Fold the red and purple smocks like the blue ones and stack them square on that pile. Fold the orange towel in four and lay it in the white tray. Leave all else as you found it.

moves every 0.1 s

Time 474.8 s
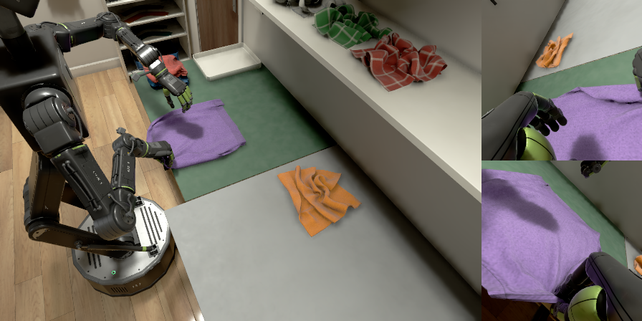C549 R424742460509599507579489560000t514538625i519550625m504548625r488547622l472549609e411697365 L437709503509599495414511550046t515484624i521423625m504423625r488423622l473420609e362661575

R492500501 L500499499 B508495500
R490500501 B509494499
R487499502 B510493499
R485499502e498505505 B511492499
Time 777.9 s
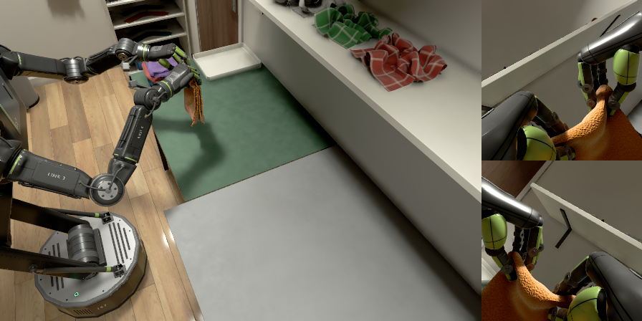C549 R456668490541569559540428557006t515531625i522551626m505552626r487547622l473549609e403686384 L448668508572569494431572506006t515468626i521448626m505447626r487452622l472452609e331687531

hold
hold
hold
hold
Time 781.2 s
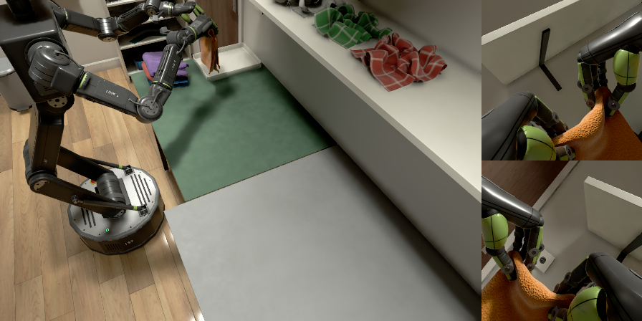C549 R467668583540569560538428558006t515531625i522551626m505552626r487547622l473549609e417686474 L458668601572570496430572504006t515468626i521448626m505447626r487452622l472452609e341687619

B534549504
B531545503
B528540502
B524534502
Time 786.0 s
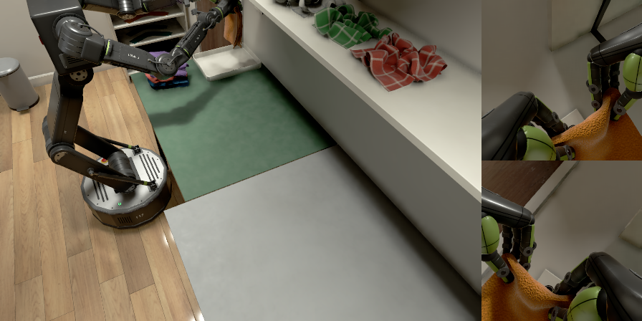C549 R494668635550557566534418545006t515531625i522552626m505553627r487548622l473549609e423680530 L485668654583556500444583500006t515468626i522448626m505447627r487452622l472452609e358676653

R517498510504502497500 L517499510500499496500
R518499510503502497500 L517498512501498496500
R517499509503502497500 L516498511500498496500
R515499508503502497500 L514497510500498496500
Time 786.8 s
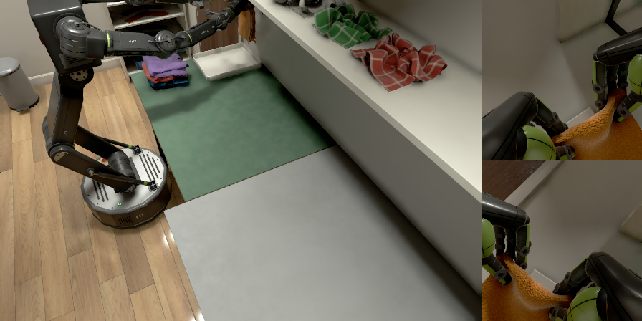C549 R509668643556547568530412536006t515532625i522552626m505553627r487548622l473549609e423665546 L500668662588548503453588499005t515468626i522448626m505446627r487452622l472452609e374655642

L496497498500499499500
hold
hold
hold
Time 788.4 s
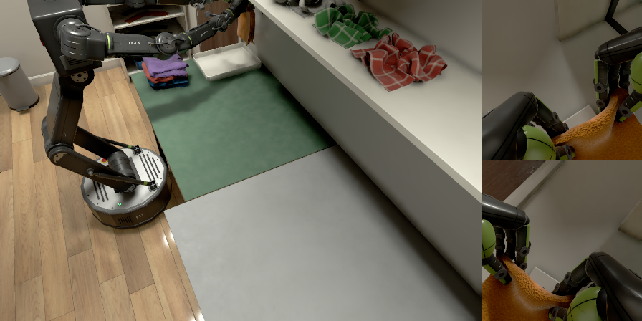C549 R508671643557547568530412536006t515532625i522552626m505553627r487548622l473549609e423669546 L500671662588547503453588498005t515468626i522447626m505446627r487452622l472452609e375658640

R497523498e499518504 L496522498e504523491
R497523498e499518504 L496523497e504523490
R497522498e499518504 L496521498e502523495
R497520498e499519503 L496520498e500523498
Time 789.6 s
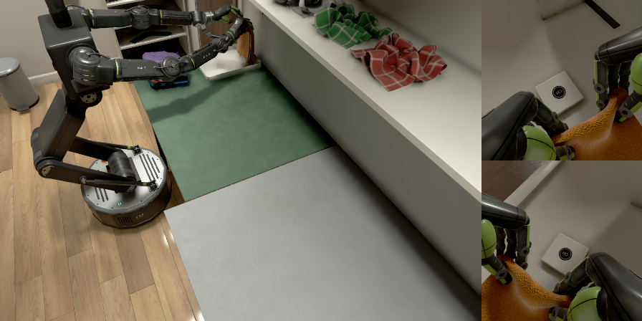C549 R508695643557547568530412536006t515532625i522552626m505553627r487548622l473549609e423694546 L500696662588547503453588498005t515468626i522447626m505446627r487452622l472452609e375683640

hold
hold
hold
hold
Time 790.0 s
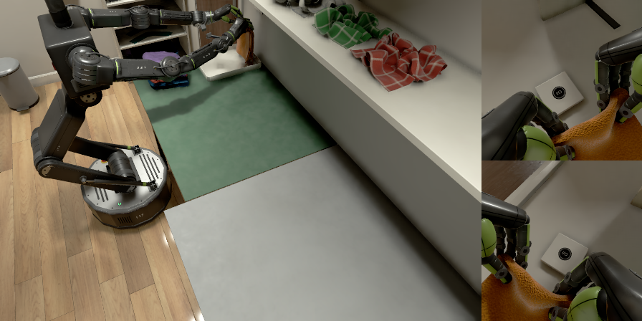C549 R508696643557547568530412536006t515532625i522552626m505553627r487548622l473549609e423693546 L500696662588547503453588498005t515468626i522447626m505446627r487452622l472452609e375683640

hold
hold
hold
hold
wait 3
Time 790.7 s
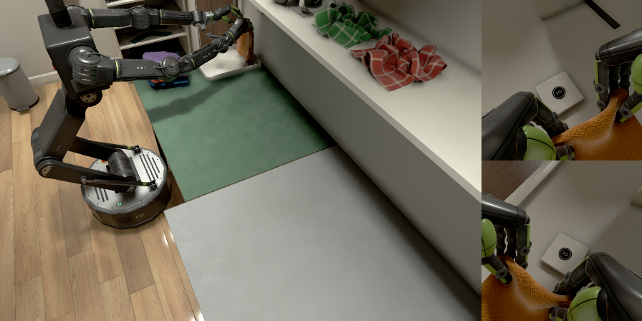C549 R508696643557547568530412536006t515532625i522552626m505553627r487548622l473549609e423693546 L500696662588547503453588498005t515468626i522447626m505446627r487452622l472452609e375683640

R497501499 L495501498
R495504499 L493504498
R493506499 L491507497
R492506498 L489507496500501500500
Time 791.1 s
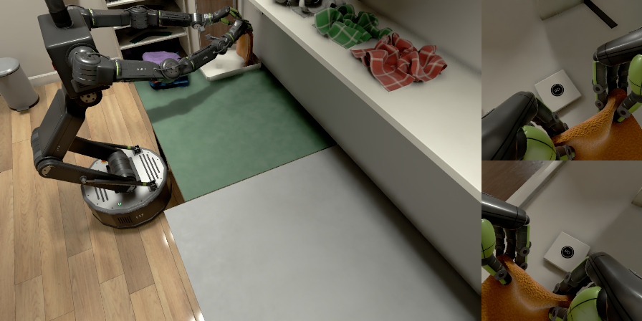C549 R507698643557547568530412536006t515532625i522552626m505553627r487548622l473549609e422695545 L498698661588547503453588498005t515468626i522447626m505446627r487452622l472452609e372685644

R491505497500500501500 L488505495500501501500
R490503496 L488503494500501501500
R489501495499500501500 L488501493500501501500
R488501495498499501500 L487501493500501502500
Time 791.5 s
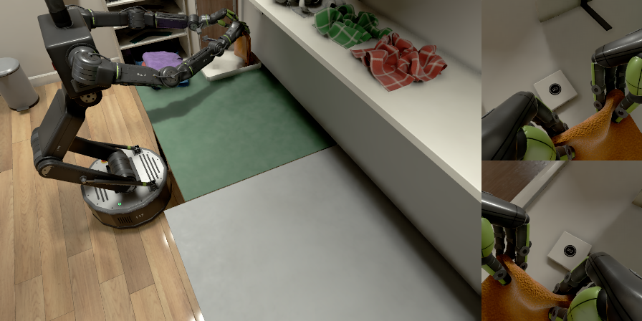C549 R503700641556549567531413537006t515532625i522552626m505553627r487548622l473549609e421702542 L494700659587549502451587499005t515468626i522448626m505446627r487452622l472452609e366690652

R487500494498499502500 L486501493500502503500
R487500494498499502500 L486500493499502503500
R487499494498498502500 L487499492499501503500
R488499494498498502500 L489499493500501503500
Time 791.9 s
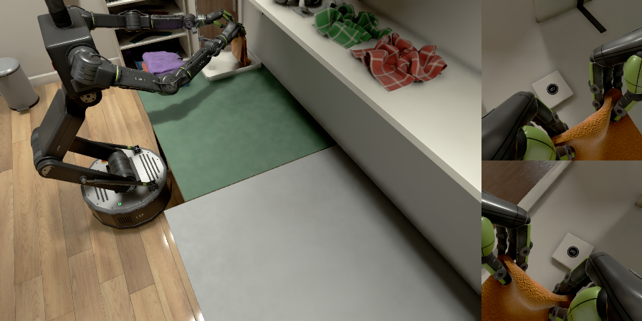C549 R498700639553553567533415541006t515531625i522552626m505553627r487548622l473549609e420708537 L489701657585553500447585499005t515468626i522448626m505446627r487452622l472452609e360696656

R490499495498499501500 L491498494501501502500
R493498496499499501500 L493498495500501502500
R496498498 L495498497
L497498498
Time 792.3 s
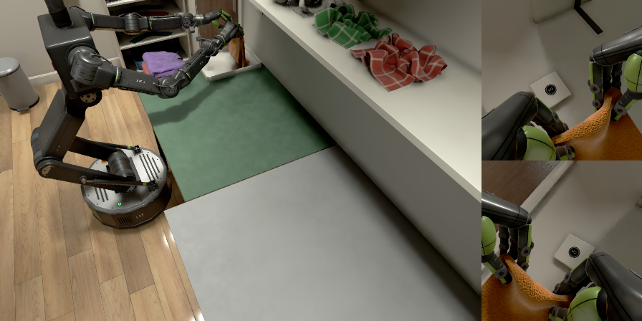C549 R496700638551554566534416542006t515531625i522552626m505553627r487548622l473549609e420710535 L487700656584555499445584500005t515468626i522448626m505447627r487452622l472452609e358700656

hold
hold
hold
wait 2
R501498500 L498497497
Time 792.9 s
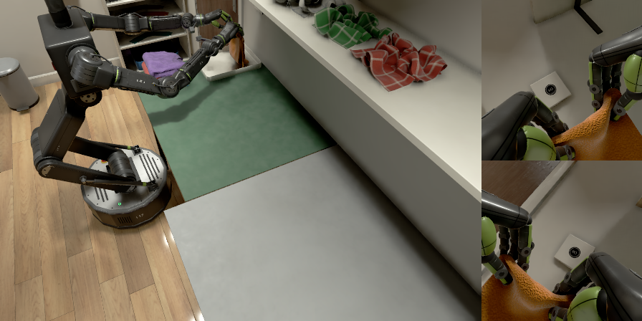C549 R496700638551554566534416542006t515531625i522552626m505553627r487548622l473549609e420710535 L487700656584555499445584500005t515468626i522448626m505447627r487452622l472452609e358700656

hold
hold
hold
hold
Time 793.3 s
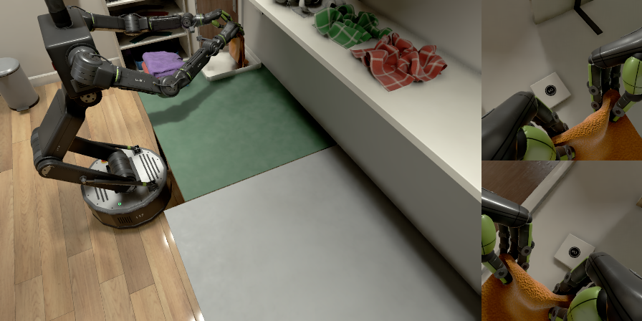C549 R496700638551554566534416542006t515531625i522552626m505553627r487548622l473549609e420709535 L487700656584554499446584500005t515468626i522448626m505447627r487452622l472452609e358701656

hold
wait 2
R495501497498500501500 L495500496500500501500
R491503496497500502500 L491503494500500503500
R488505494497499502500 L487505492501501505500e493513499
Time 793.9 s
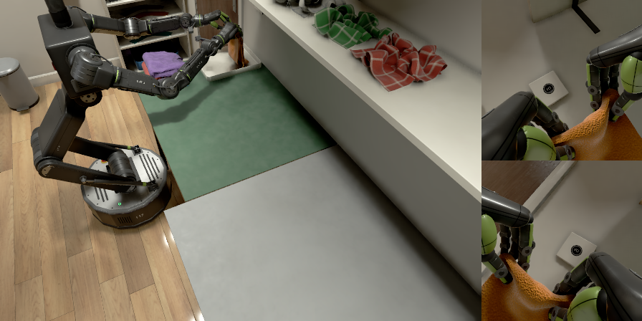C549 R494702637550557565535418545006t515531625i522552626m505553627r487548622l473549609e420711534 L484702655582557499443582500005t515468626i522448626m505447627r487452622l472452609e357705654

R485507493496498503500 L485506491501502506500e491510502
R484508493495498504500 L484507492500501506500e491510501
R485509494494499504500 L485509492500501506500e491509501
R485509494494499504500 L486509493500502507500e492507502
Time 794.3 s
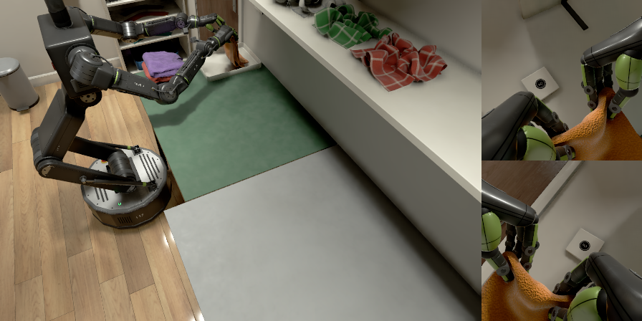C549 R487706635545565561539424552006t515531625i522552626m505552626r487547622l473549609e419714530 L478706652576565498435576502005t515468626i522448626m505447626r487453622l472452609e352710655

R486511494495499504500 L486510493500502507500e493506503
R487510494495499504500 L487511493500501507500e493504503
R487511495494498504500 L488511493500501507500e494502503
R487512495494498504500 L488512493501502507500e494502503
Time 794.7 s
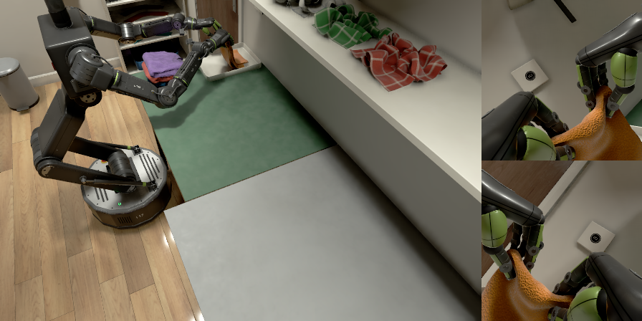C549 R482712632540572556542431559006t515531625i522551626m505552626r487547622l473549609e418716527 L472712649569572497428569503005t515468626i522448626m505447626r487453621l472452609e349712656

R488513495494499504500 L488513494501502507500e495502503
R489513495494499504500 L489513494500501507500e495501503
R489513496494498504500 L489513494500501508500e496500502
R489514496494499505500 L489514494500501508500
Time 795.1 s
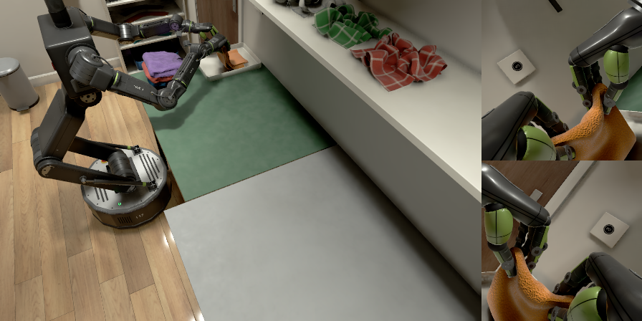C549 R477719630534579550545439565006t515531625i522551626m505552626r487547622l473549609e418717524 L467718647560580496421561505005t515468626i522448626m505447626r487453621l472452609e346714657

R489514495494499505500 L490514494500501508500
R489514495493499504500 L490514495501501508500
R489513495493500504500 L489513495501501508500
R488513496493500505500 L489513494501500508500
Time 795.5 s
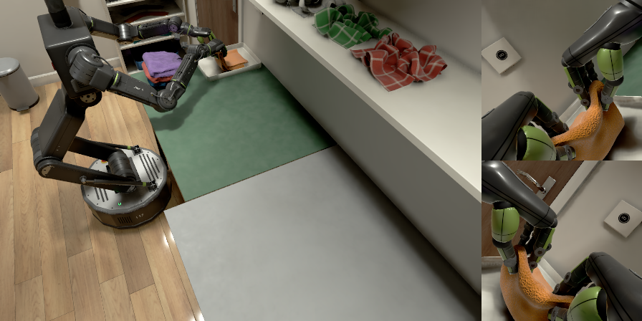C549 R472726628529586542548449571006t515531626i522551626m505552626r487547622l473549609e417718523 L462726645551586496414551507005t515468626i522448626m505447626r487453621l472452609e344714657

R489513496493500505500 L490513494501500508500
R491511496494500504500t503533487 L491512495501500508500
R492510497494500504500 L492510496500500507500
R493508498495500503500 L493507497500500505500
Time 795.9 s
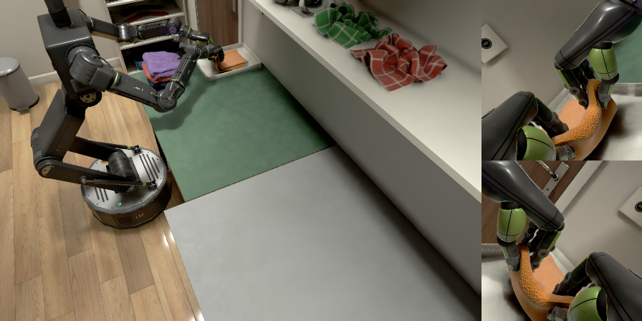C549 R468731627523591534551459575006t515531626i522551626m505552626r487547622l473549609e417719523 L459731643541591497409541507005t515468626i522448626m505447626r487453621l472452609e344715657

R495504498497500502500 L495505497501500504500
R497501498
L499499498500500501500
R500499499
hold
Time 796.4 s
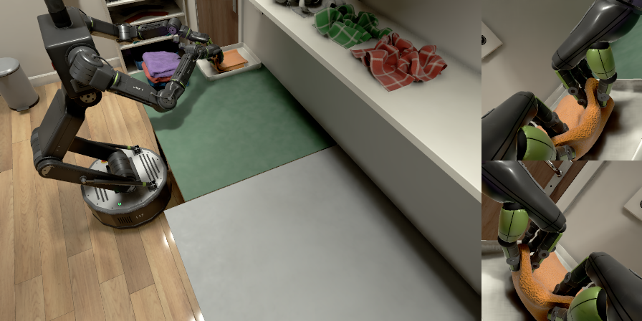C549 R467732626522592533552461576006t515530626i522551626m505551626r487547622l473549609e417719524 L458732643539592497408539507005t515468626i522448626m505447626r487453621l472452609e344715657

hold
hold
L500499500
L500499501
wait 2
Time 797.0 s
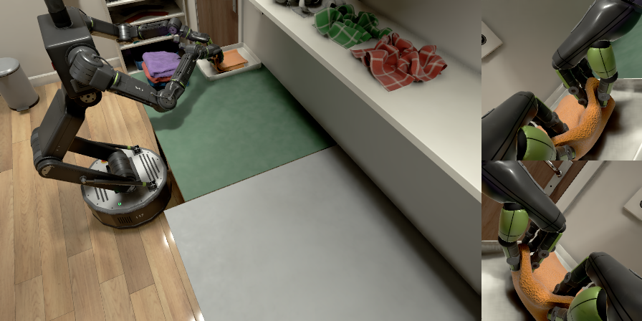C549 R467732626522592533552461576006t515530626i522551626m505551626r487547622l473549609e417719524 L458732643539592497408539507005t515468626i522448626m505447626r487453621l472452609e344714657

hold
R498501499498500501500 L498501499500500501500
R497503498497499502500 L497503498500501503500
R495505498497499502500 L496505497500501504500
R494507497496499502500 L495506497501501504500
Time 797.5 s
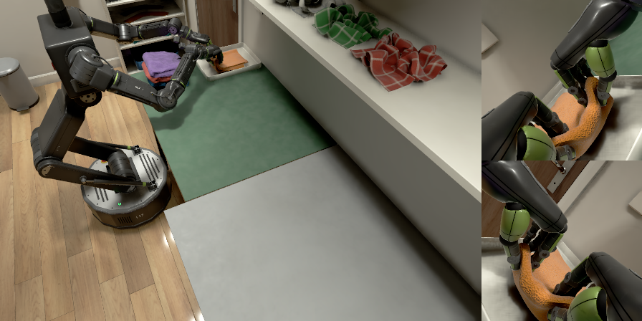C549 R466734626520593530552464578005t515530626i522551626m505551626r487547622l473549609e417718524 L457734643536593497407536508005t515468626i522448626m505447626r487453621l472452609e344714658

R494508497496499503500 L494508497501501505500
R495508497496499503500 L494507497501500506500
R495507498496500503500 L495506497500500505500
R495506498496500502500 L496506497500500504500
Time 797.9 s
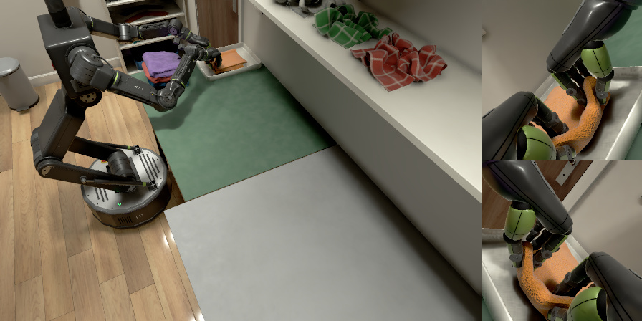C549 R464738625515596525553471580005t515530626i522551626m505551625r487547622l473549609e417718524 L455738642529596498405529508005t515468626i522448626m505448626r487453621l472452609e345714657

R496504499497500501500 L497505498500500503500
R497502499498500501500 L498503498501500502500
R498501499 L498501499
L499500499500500501500
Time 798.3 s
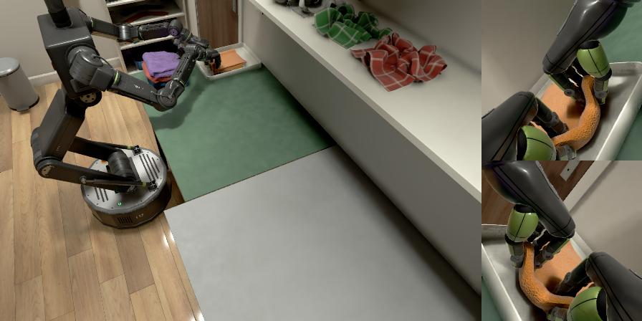C549 R463740625514597522553474581005t515530626i522550626m505551625r487547622l473549609e417718525 L454740641526597498404526509005t515468626i521448626m505448626r487453621l472452609e345714657

hold
hold
Rt503533487 L499500500500500500500t503467487i498517493m500509496l500499500
R500500499t502524492i498494497m500498498r500506500l498506501 Lt502477491i499509496m500502497r500494501l498494501
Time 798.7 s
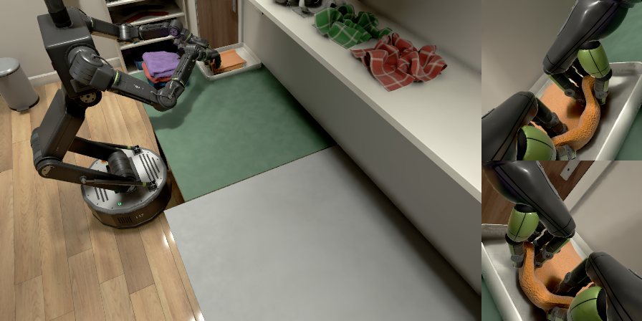C549 R463740625514597522553474581006t515530626i522550626m505551625r487547622l473549609e417718525 L454740641526597498404526509005t515468626i520448626m504448626r487453621l472451609e345714657

Rt501506497i499509500m499511500r500513500l498516501 L499499500t501495497i500493500m499490500r500488501l498484501
R500499499t500494498i499519500m499516500r499520501l499521500 Lt501508499i501484501m500484500r499480501l500478500
Rt500491499i500519500m500515500r500518500l501519499 Lt500511499i500482499m500484500r500479500
Rt500489500i500516499m500514500r501511499l502510499 Lt500512500i500484498m500488500r501487499
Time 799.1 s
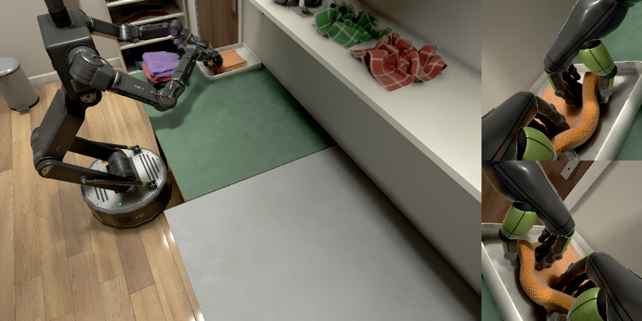C549 R463740625514597521553475581029t515525624i521570626m504567625r487568622l472572610e417718525 L454740641525597498404525508029t515476625i521432626m504431625r487431622l471429610e345714657

Rt500495500i500506499m500507500r501506499l501504499 Lt500505500i500492499m500495500l501496499
Rt500499500i500500499m500502500 Lt500501500i500499500m500499500
Ri500498500 Lt500499500m500501500
hold
R500498500 L500498500t500499500i500501500
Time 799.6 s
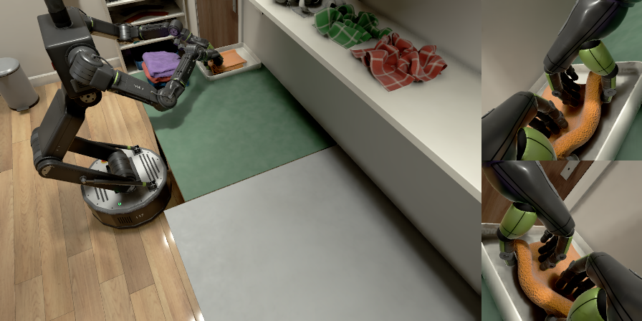C549 R463740625514597521553475581035t515522624i521572625m504572625r487572622l472574609e417718525 L454740641525597498404525509035t515478625i521428625m504428625r488428621l472427609e345714657

R501498500
R501498499 L500498500
R500498499 L500498500
R500498499 L501497500
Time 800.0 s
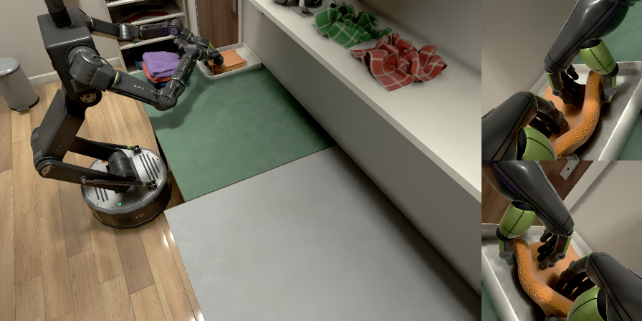C549 R463739625514597521553474581035t515522624i521572625m504571625r487572622l472574609e417718525 L454739642525597498404525509034t515478625i521429625m504429625r488428621l472427609e345714657

R500498499
R501498499 L500498500
hold
R500498499 L500498500
hold
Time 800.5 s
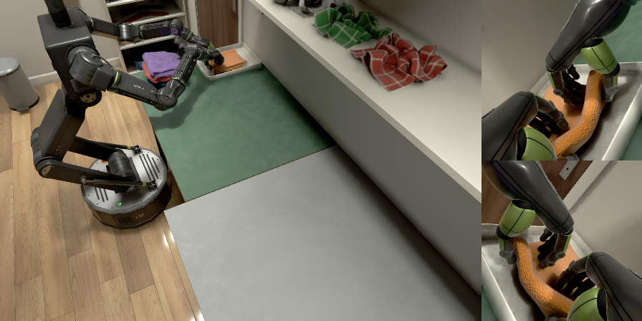C549 R464739625514597521553475581035t515522624i521572625m504571625r487572622l472574609e418717525 L455739642525597498404525508034t515478625i521429625m504429625r488428621l472427609e346713657

R500498500
hold
hold
hold
R500494499497500502500 L500494500500501503500
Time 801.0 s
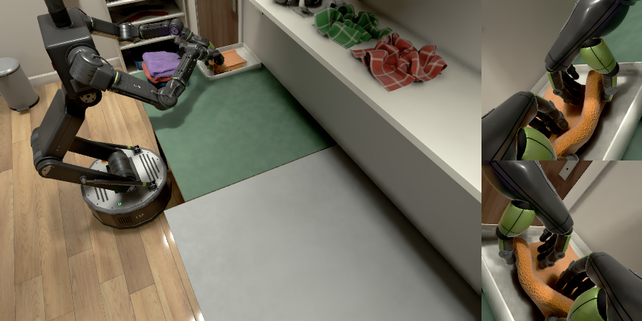C549 R464739625514597521553475581035t515522624i521572625m504571625r487572622l472574609e418717526 L455739642525597498404526509034t515478625i521429625m504429625r488428621l472427609e346713657

R500490499494499504500 L499490500501501507500
R498488498493498505500 L498488499501501509500
R496490496492499505500 L495489498501501510500
R490493495494500504500 L490493495501501507500
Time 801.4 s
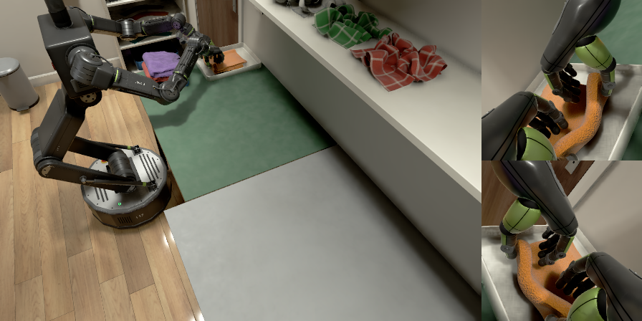C549 R463735624507599511553487584035t515522624i521572625m504571625r487572622l472574609e421712529 L454735642513599499401513510034t515478625i521429625m504429625r488428621l472426609e351708657

R485497493497500502500 L485497493501500504500
R483499491498500501500 L482499492500500502500
R483498491 L482498492500500501500
R486495492 L485495494500500501500
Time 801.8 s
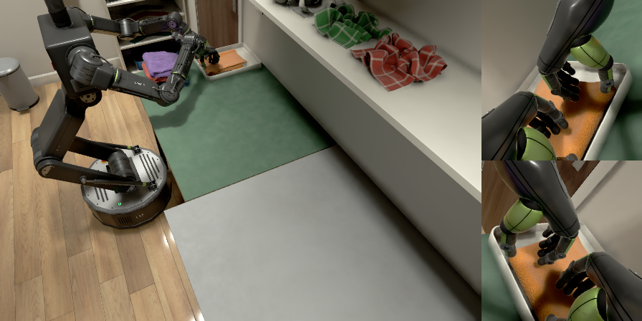C549 R456734620505600508553491584035t515522624i521572625m504571625r487572622l472574609e420713527 L446734639509600499401509511034t515478625i521429625m504429625r488428621l472426609e347709660

R490491493 L489490496
R494485493 L491486499
R496481493 L493481501
R498480494 L495480502
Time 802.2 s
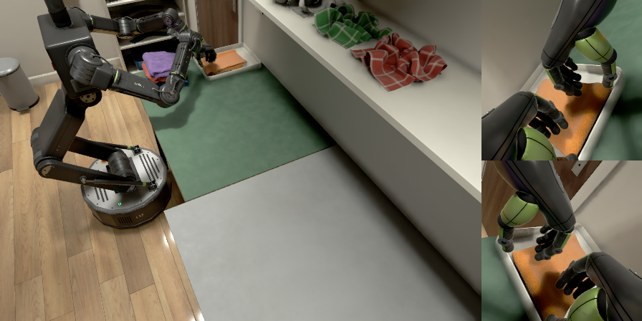C549 R453729618505600508553491584035t515522624i521572625m504571625r487572622l472574609e421713525 L442729639509600499401509511034t515478625i521429625m504429625r488428621l472426609e345708662

R500481495 L497481502
R502482496 L498482503
R502483496 L498482504
R501482495 L497482504500499499500
